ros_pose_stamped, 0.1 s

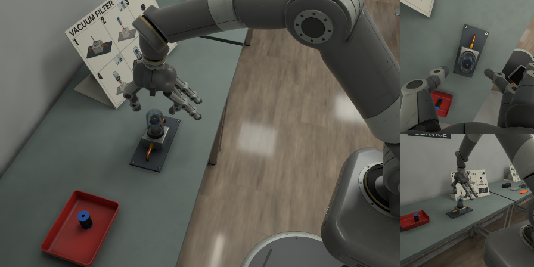R 696 0 170, 7 -2 -100, -89 -46 -5, 80, tips 0 -53 176, 30 124 157, 0 50 178, -30 124 157. Camera 277 573 936, 26 -57 -78, -88 -48 5
pose: {position: {x: 0.6963, y: -0.0002, z: 0.1701}, orientation: {x: -0.853, y: 0.520, z: -0.035, w: 0.011}}
gripper: {position: 0.0796}
thumb: {thumb_x: 0.0000, thumb_y: -0.0527, thumb_z: 0.1757}
index: {index_x: 0.0303, index_y: 0.1243, index_z: 0.1573}
middle: {middle_x: 0.0000, middle_y: 0.0502, middle_z: 0.1780}
ring: {ring_x: -0.0303, ring_y: 0.1243, ring_z: 0.1568}

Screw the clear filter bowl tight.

pose: {position: {x: 0.6871, y: -0.0002, z: 0.1876}, orientation: {x: -0.874, y: 0.479, z: -0.078, w: 0.020}}
gripper: {position: 0.0805}
thumb: {thumb_x: 0.0000, thumb_y: -0.0528, thumb_z: 0.1756}
index: {index_x: 0.0303, index_y: 0.1241, index_z: 0.1576}
middle: {middle_x: 0.0000, middle_y: 0.0514, middle_z: 0.1777}
ring: {ring_x: -0.0303, ring_y: 0.1242, ring_z: 0.1568}
